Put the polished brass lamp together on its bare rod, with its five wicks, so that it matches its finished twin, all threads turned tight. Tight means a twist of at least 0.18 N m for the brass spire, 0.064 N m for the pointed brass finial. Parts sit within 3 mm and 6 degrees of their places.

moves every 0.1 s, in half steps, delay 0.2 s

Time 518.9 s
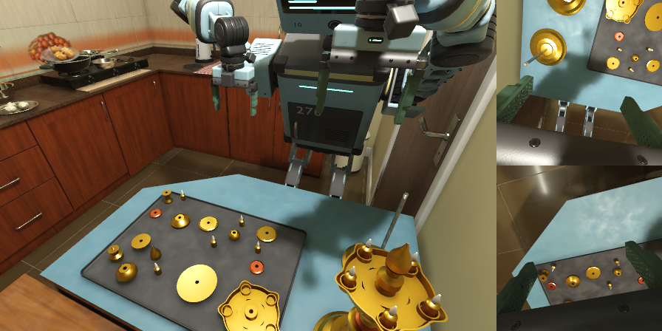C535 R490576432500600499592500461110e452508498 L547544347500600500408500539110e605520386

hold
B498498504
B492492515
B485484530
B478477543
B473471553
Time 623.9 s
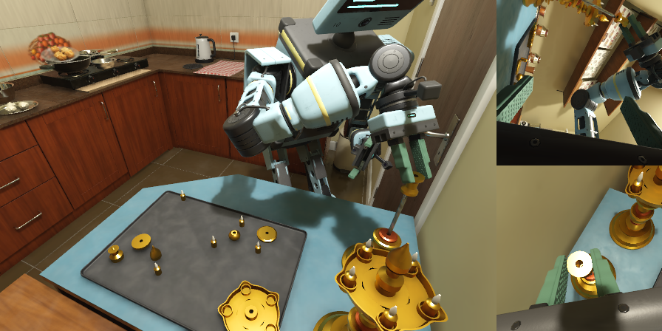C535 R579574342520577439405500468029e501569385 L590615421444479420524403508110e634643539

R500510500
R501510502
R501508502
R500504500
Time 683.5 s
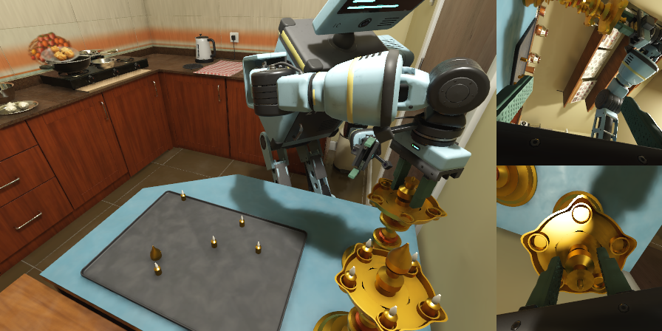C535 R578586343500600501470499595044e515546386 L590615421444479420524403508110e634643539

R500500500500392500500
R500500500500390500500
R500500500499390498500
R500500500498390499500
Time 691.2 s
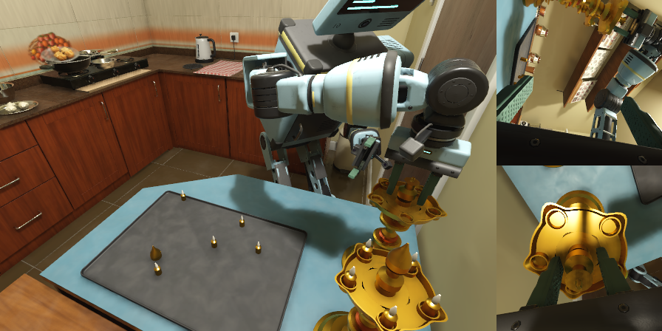C535 R578586343500600500414500551043e515547386 L590615421444479420524403508110e634643539

R500500500500390500500
R500500500498390499500
R500500500498390499500
R500500500499390498500e502496499
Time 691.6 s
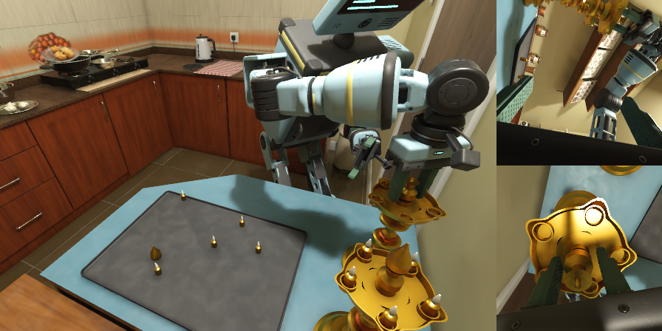C535 R578586343500600501404500473043e515548385 L590615421444479420524403508110e634643539

R500500500499390498500
R500500500499390498500
R500500500500390500500
R500500500498390501500
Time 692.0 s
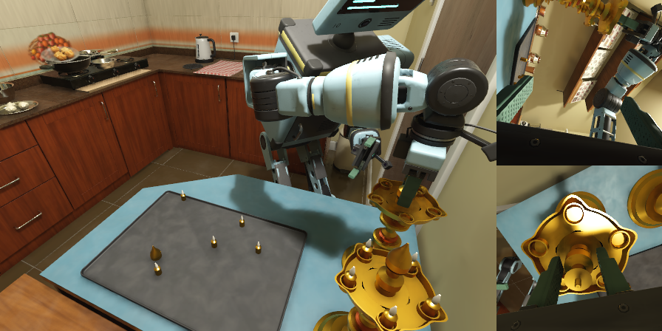C535 R578586343500600500454500411043e515548385 L590615421444479420524403508110e634643539

R500500500498390499500
R500500500499390498500
R500500500499390498500
R500500500499390498500
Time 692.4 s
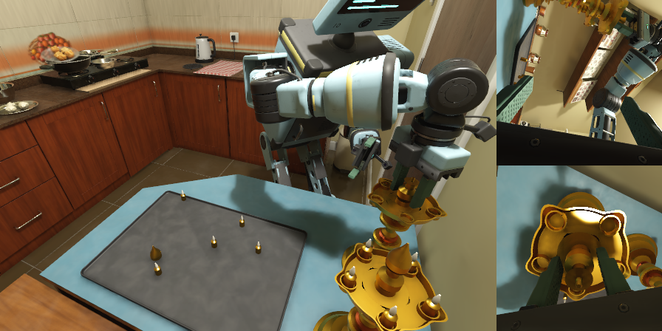C535 R578586344500600500543500410043e515549385 L590615421444479420524403508110e634643539

R500500500500390500500
R500500500498390501500
R500500500498390499500
R500500500499390498500e498496501
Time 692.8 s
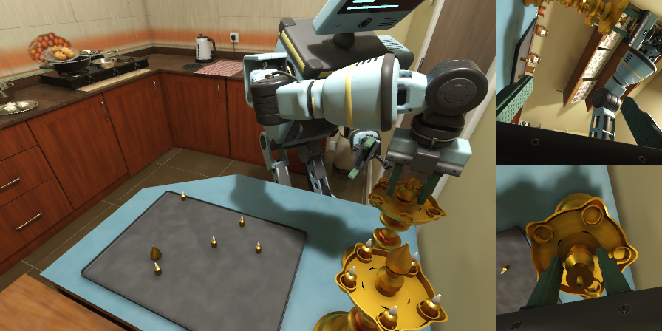C535 R578586343500600501595500469043e516550385 L590615421444479420524403508110e634643539

R500500500500390500500
R500500500500390500500
R500502500499414498500
R500500500499458498500
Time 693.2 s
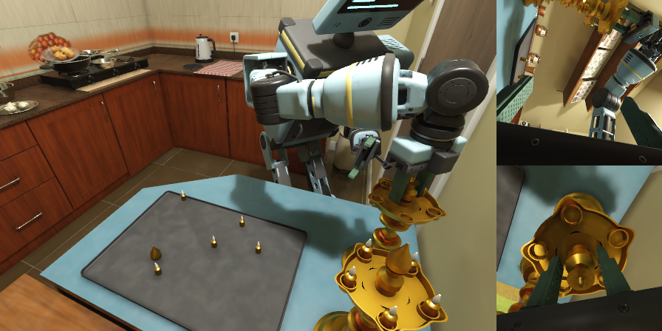C535 R578586343500600501592500540043e516549385 L590615421444479420524403508110e634643539

hold
hold
R500500500500500500460
R500500500500500500460
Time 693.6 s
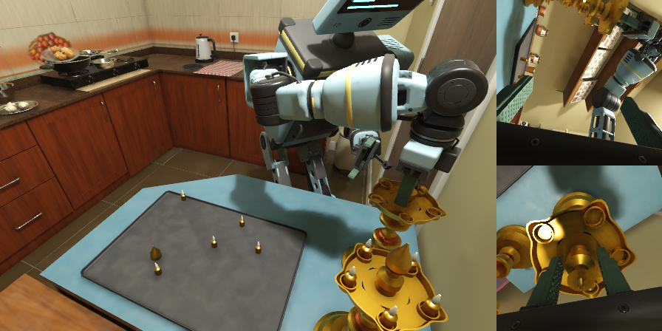C535 R578586343500600501570499572043e515550385 L590615421444479420524403508110e634643539

R500500500500500500460
hold
R499500498501508502500
R499500498501546502500
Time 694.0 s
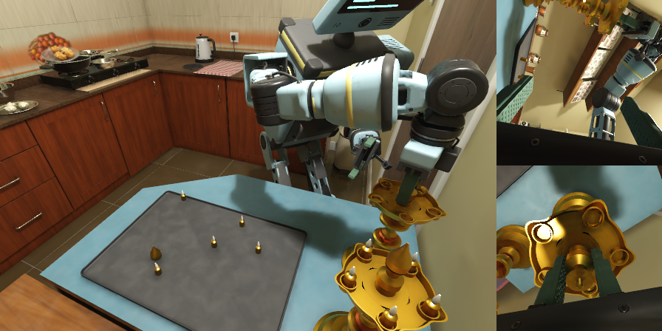C535 R578586344500600501569499572031e516550385 L590615421444479420524403508110e634643539

R499500498501588502500
R499500498501608502500
R499500498501612502500
R499500498501614502500
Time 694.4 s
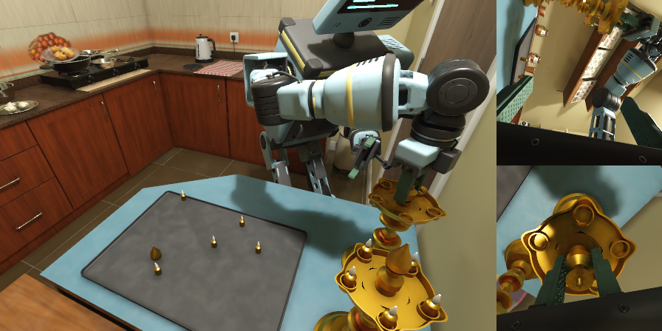C535 R578586344500600501593500537031e516550385 L590615421444479420524403508110e634643539

R498500499501614502500
R498500499501614502500
R498500499501614504500e500492500
R498500499503612503500
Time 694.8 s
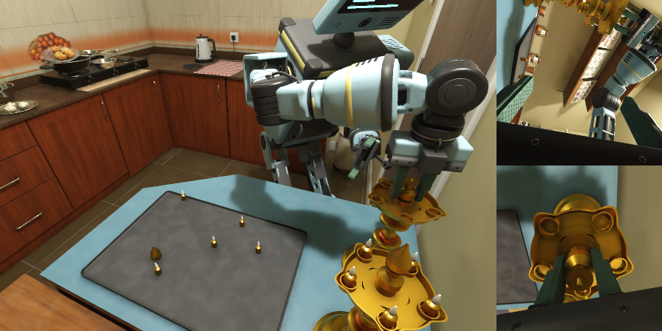C535 R578586344501600501590499456031e515550385 L590615421444479420524403508110e634643539

R498500499502614501500
R498500499502614501500
R498500499502614501500
R498500499503612503500
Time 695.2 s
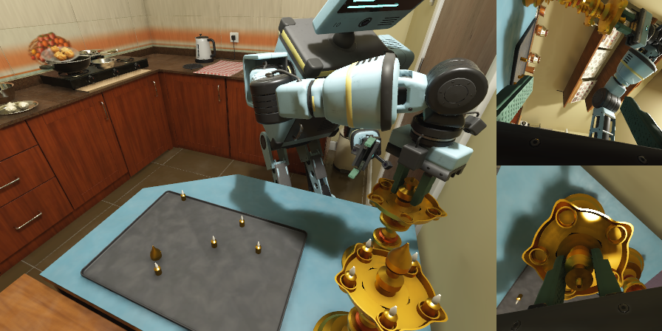C535 R579586344501600500538500407031e515549385 L590615421444479420524403508110e634643539

R498500499503612503500
R498500501502614501500
R498500501502614499500e498492501
R498500501502614501500
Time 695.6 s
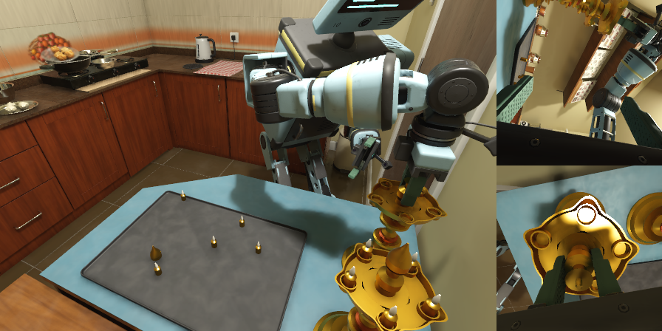C535 R578586343500600500457500410031e515549385 L590615421444479420524403508110e634643539

R498500501502612501500
R498500501502612501500
R498500501501612502500
R498500501501612502500
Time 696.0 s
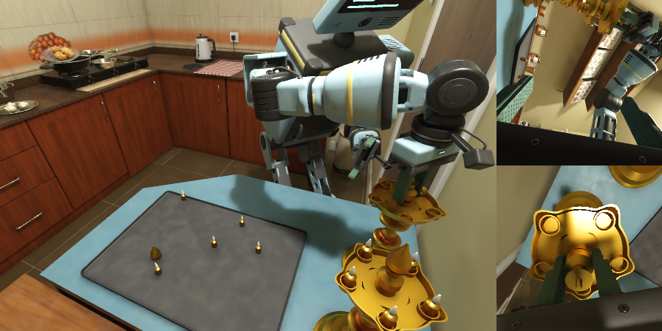C535 R578586343500600500404500471031e515548385 L590615421444479420524403508110e634643539

R498500501501612502500
R498500501502612501500
R498500501502612501500e502490501
R498500501503612503500
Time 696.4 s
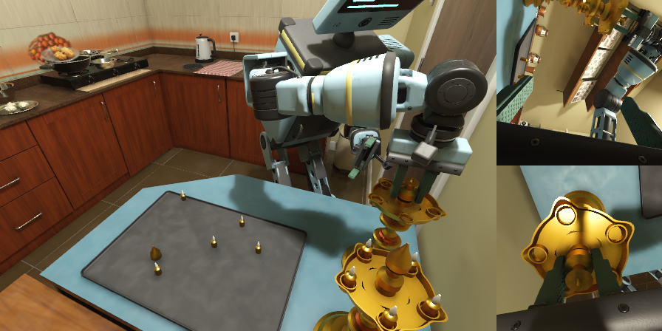C535 R578586343500600500414501551031e515547385 L590615421444479420524403508110e634643539

R498500501503610503500
R500500500502604501500
R500500500502588501500
R500500500502552501500
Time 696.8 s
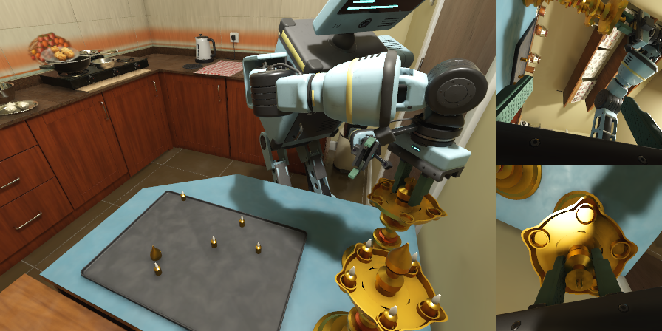C535 R578586343500600500489500599031e515546386 L590615421444479420524403508110e634643539

R500500500502518499500
hold
R500500500502500499500
R500500500502500499512
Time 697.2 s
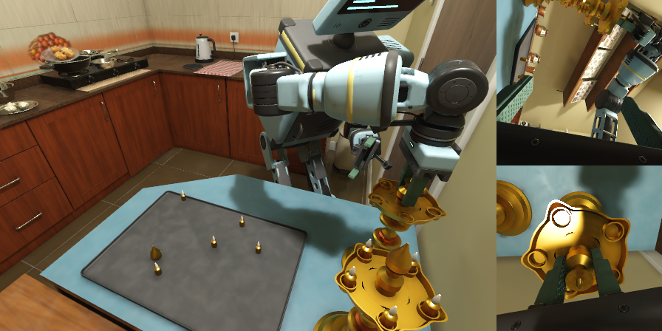C535 R578586343500600500521500598031e515546386 L590615421444479420524403508110e634643539

hold
hold
hold
R500500500500492500500
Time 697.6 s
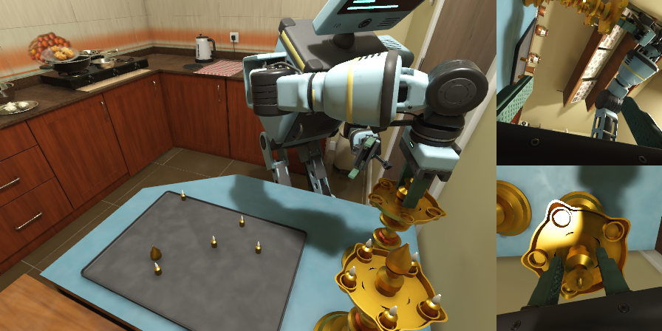C535 R578586343500600500521500598043e515546386 L590615421444479420524403508110e634643539

R500500500500454500500
R500500500500414500500
R500500500499394498500
R500500500499390498500
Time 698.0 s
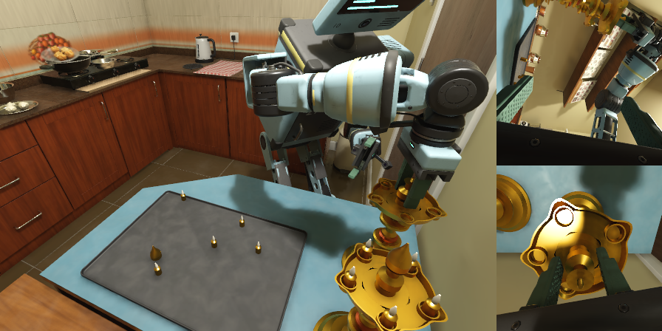C535 R578586343500600501498499600043e515546386 L590615421444479420524403508110e634643539

R500502500498390499500
R500500500498390499500
R500500500499392498500
R500500500499390498500e500498500
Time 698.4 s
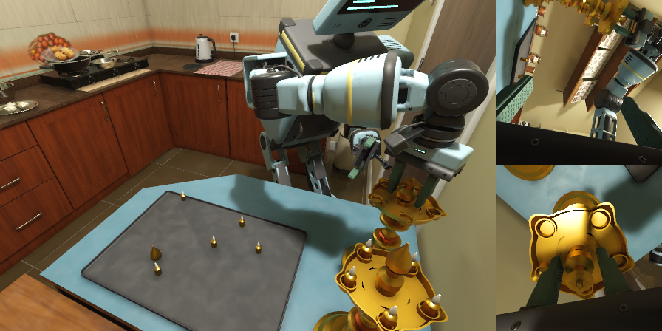C535 R578586343500600500433500575043e515547385 L590615421444479420524403508110e634643539

R500500500498390499500
R500498500498390499500
R500500500498390501500
R500500500498390501500
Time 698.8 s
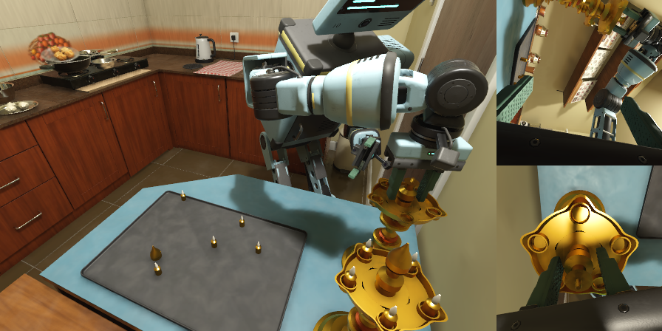C535 R578586344500600500400500492043e515548385 L590615421444479420524403508110e634643539

R500502500499390498500
R500502500499392498500
R500500500499390498500
R500498500499390498500
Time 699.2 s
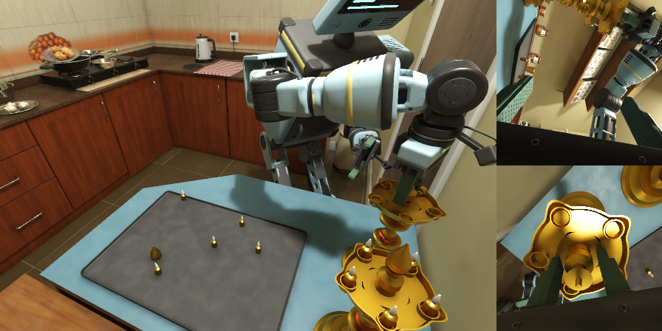C535 R578586343500600500437500422043e515549385 L590615421444479420524403508110e634643539

R500500500498390499500
R500500500498390501500e501498502
R500500500500390500500
R500500500499390498500
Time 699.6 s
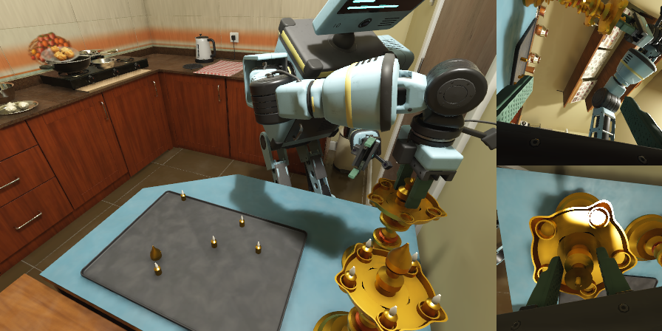C535 R578586344501600500504500400043e515549385 L590615421444479420524403508110e634643539

R500500500499390498500
R499500498498390499500
R500500500498390499500
R500500500500390500500
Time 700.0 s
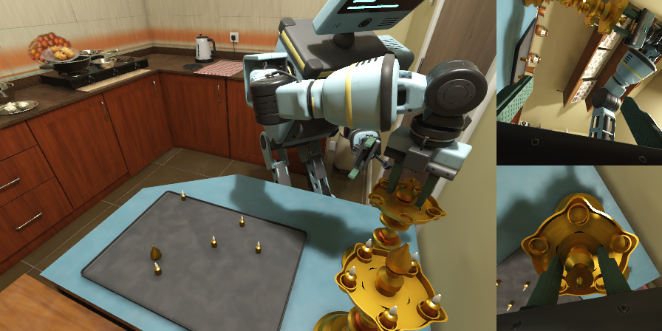C535 R578586343500600501582500443043e515550385 L590615421444479420524403508110e634643539

R500500500500392500500
R500502500500392500500
R500500500498390499500e498494499
R500500500498398499500
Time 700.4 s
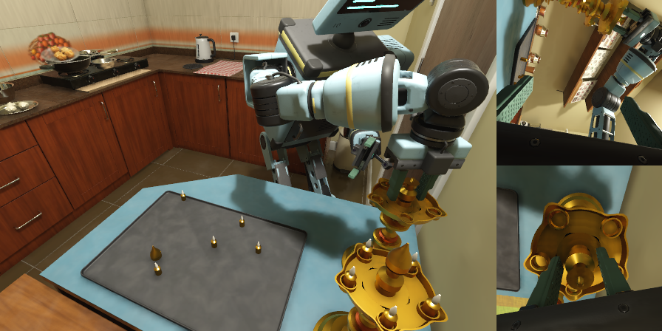C535 R578586343500600501598500520043e516551385 L590615421444479420524403508110e634643539

R500498500500436500500
R500500500500476500500
R500500500500496500500
hold
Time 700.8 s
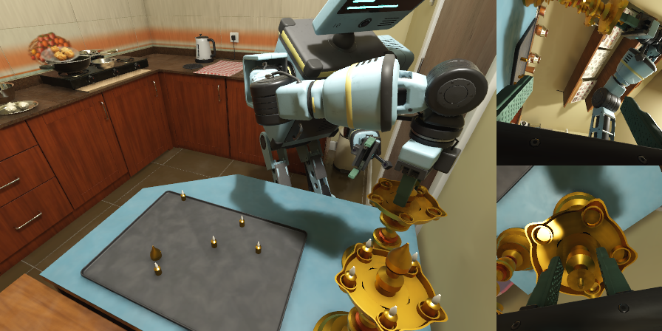C535 R578586343500600500571500570043e516550385 L590615421444479420524403508110e634643539

R500500500500500500460
R500500500500500500460
R500500500500500500466
hold
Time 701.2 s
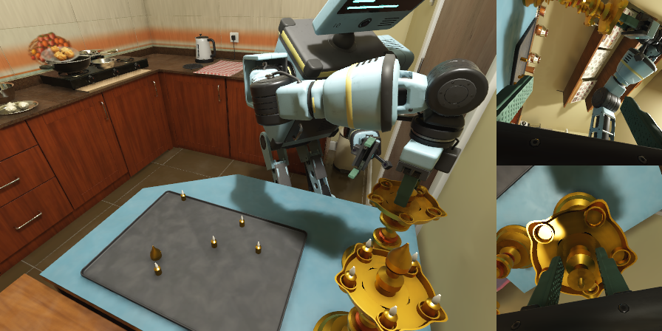C535 R578586343500600500570500572034e516550385 L590615421444479420524403508110e634643539

R499500498500508500500
R499500498500548500500
R499500498501590502500
R499500498502608501500
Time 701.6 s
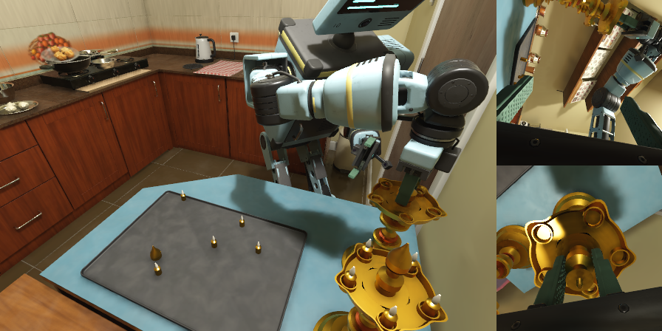C535 R578586344500600500571500571032e516550385 L590615421444479420524403508110e634643539

R499500498502612501500
R499500498500612500500
R499500498501614502500
R498500499501614502500
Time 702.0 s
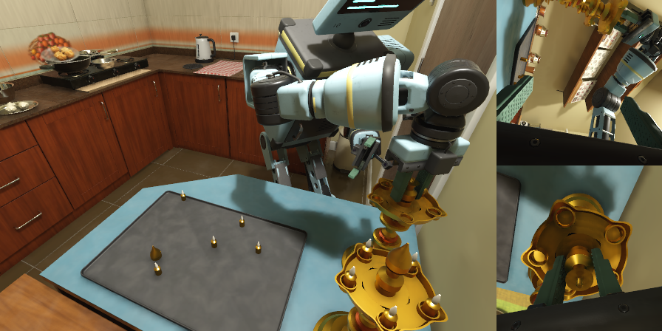C535 R578586344500600501600500496032e516550385 L590615421444479420524403508110e634643539

R498500499501614502500
R498500499501612502500
R498500499501614502500
R498500499502614501500e501490502
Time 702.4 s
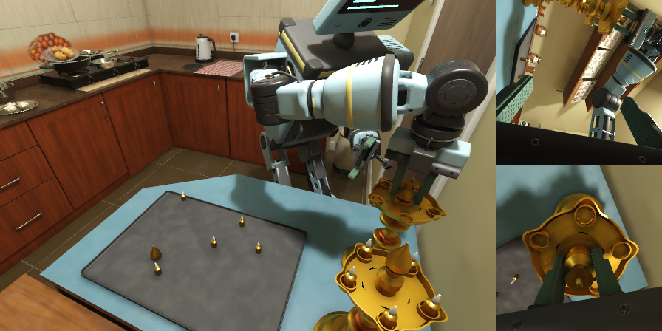C535 R578586344501600501572500430032e515550385 L590615421444479420524403508110e634643539

R498500499502614501500
R498500499502612501500
R498500501502612501500
R498500501502614501500
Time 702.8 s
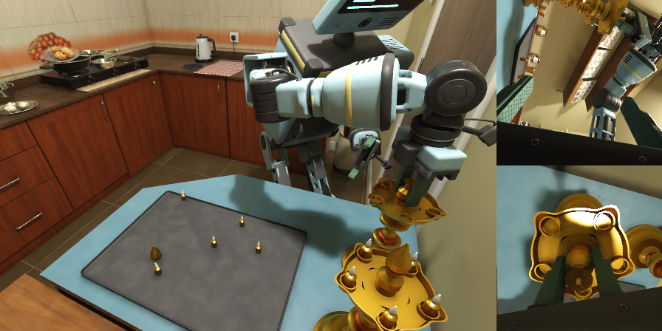C535 R578586343501600500497500400032e515549385 L590615421444479420524403508110e634643539

R498500501502612501500
R498500501502612501500
R498500501502612501500
R498500501502612501500
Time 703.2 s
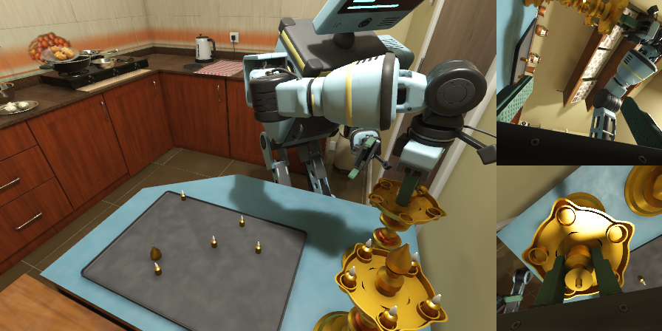C535 R578586343500600499424500435032e515548385 L590615421444479420524403508110e634643539

R498500501502612501500
R500500500502612501500
R500500500502612501500e502492501
R498500501501612502500
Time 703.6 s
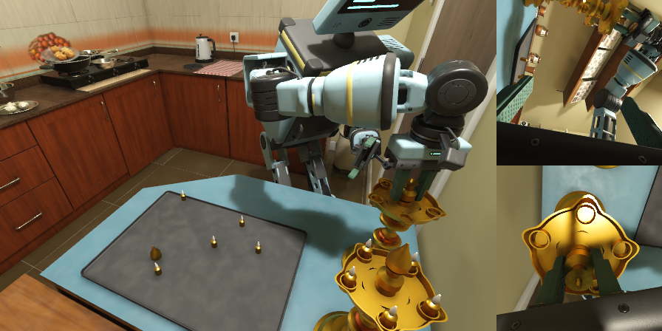C535 R578586343500600500401500513032e515548385 L590615421444479420524403508110e634643539

R498500501501612502500
R498500501502612501500
R500500500502610501500
R500500500502602501500
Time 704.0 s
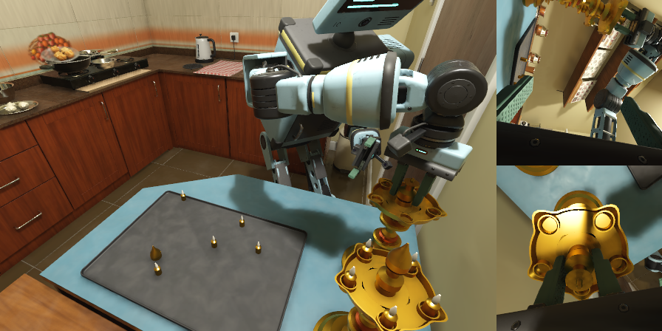C535 R578586343500600500443500582032e515547386 L590615421444479420524403508110e634643539

R500500500502586501500
R500500500502552501500
hold
hold
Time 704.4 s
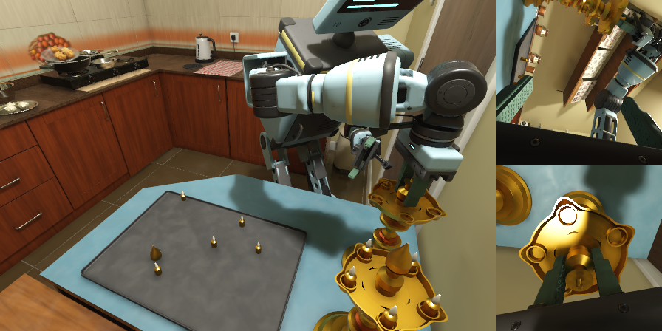C535 R578586343500600500518500598032e515546386 L590615421444479420524403508110e634643539

hold
R500500500502500499512
hold
hold
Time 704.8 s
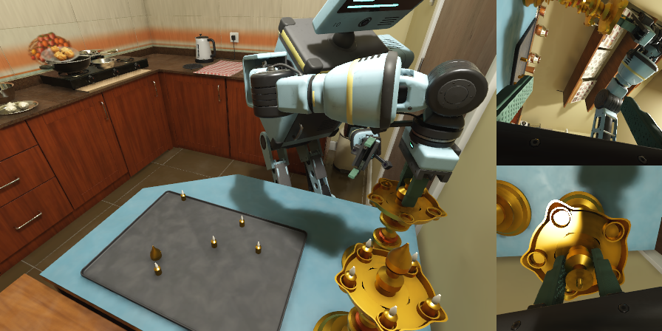C535 R578586343500600500521500598037e515546386 L590615421444479420524403508110e634643539

hold
R500500500500476500500
R500500500498432501500
R500500500498402499500
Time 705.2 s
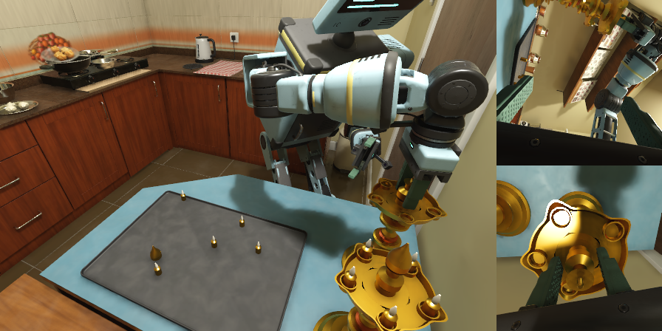C535 R578586343500600501519499598044e515546386 L590615421444479420524403508110e634643539

R500500500499390498500
R500500500499390498500e500500500
R500500500499390498500
R500500500498390499500
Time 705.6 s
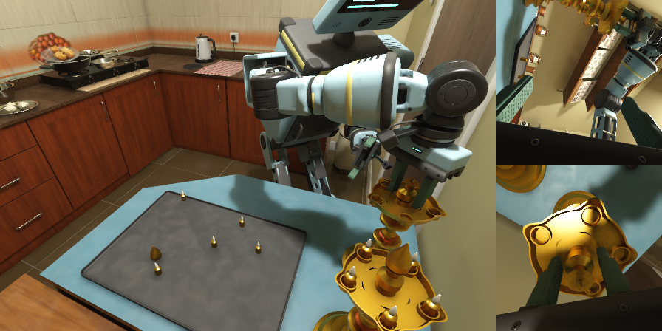C535 R578586343500600500450500587044e515547385 L590615421444479420524403508110e634643539

R500498500498390499500
R500500500498390501500
R500500500500390500500
R500502500499390498500
